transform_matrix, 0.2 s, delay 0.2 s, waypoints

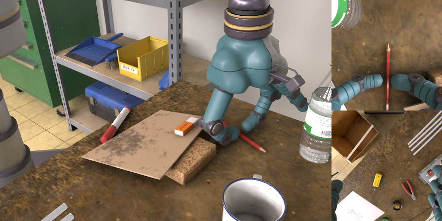R 752 31 372, 0 0 -100, 0 100 0, 202, tips 0 -119 232, 37 116 235, 0 116 235, -37 116 235. L 323 696 7, -3 5 -100, 50 -87 -6, 17, tips 0 24 208, 37 -164 206, 0 -21 211, -37 -163 208. Camera 872 496 436, -84 6 -54, 9 100 -3
right matrix: -1.000 -0.001 -0.001 0.752 -0.001 1.000 -0.002 0.031 0.001 -0.002 -1.000 0.372; gripper: 0.202; thumb: 0.000 -0.119 0.232; index: 0.037 0.116 0.235; middle: 0.000 0.116 0.235; ring: -0.037 0.116 0.235
left matrix: 0.867 0.497 -0.031 0.323 0.498 -0.866 0.049 0.696 -0.002 -0.058 -0.998 0.007; gripper: 0.017; thumb: 0.000 0.024 0.208; index: 0.037 -0.164 0.206; middle: 0.000 -0.021 0.211; ring: -0.037 -0.163 0.208

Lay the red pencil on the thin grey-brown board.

right matrix: -1.000 0.000 -0.002 0.752 0.000 1.000 -0.001 0.030 0.002 -0.001 -1.000 0.372
left matrix: 0.863 0.504 -0.027 0.323 0.505 -0.861 0.060 0.696 0.007 -0.065 -0.998 0.002; ring: -0.037 -0.164 0.207
